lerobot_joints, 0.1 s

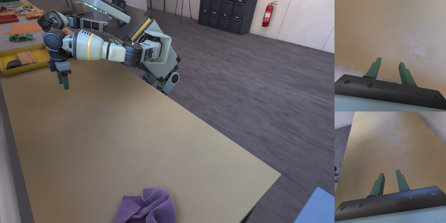R joints 137 51 -86 96 -48 67 -47, 546 -141 190, 1 74 -67, 100 -1 1, 32. L joints 142 41 -88 71 -83 98 -144, 639 308 177, 14 -7 -99, -8 99 -8, 49. Torso joints 277. Base. Camera 741 1228 626, -49 -62 -61, -79 61 0
{"right_j1.pos": 136.5, "right_j2.pos": 50.6, "right_j3.pos": -85.9, "right_j4.pos": 95.5, "right_j5.pos": -48.1, "right_j6.pos": 66.9, "right_j7.pos": -46.6, "right_grip.pos": 29, "left_j1.pos": 141.8, "left_j2.pos": 41.2, "left_j3.pos": -87.8, "left_j4.pos": 70.8, "left_j5.pos": -82.8, "left_j6.pos": 97.7, "left_j7.pos": -144.2, "left_grip.pos": 45, "t1.pos": 276.5, "forward.pos": 0.0, "left.pos": 0.0, "turn_left.pos": 0.0}

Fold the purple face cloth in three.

{"right_j1.pos": 136.5, "right_j2.pos": 50.7, "right_j3.pos": -85.9, "right_j4.pos": 95.6, "right_j5.pos": -48.1, "right_j6.pos": 67.0, "right_j7.pos": -46.7, "right_grip.pos": 29, "left_j1.pos": 141.9, "left_j2.pos": 41.1, "left_j3.pos": -87.8, "left_j4.pos": 70.9, "left_j5.pos": -82.8, "left_j6.pos": 97.7, "left_j7.pos": -144.0, "left_grip.pos": 45, "t1.pos": 276.5, "forward.pos": -0.8, "left.pos": 37.0, "turn_left.pos": -0.1}
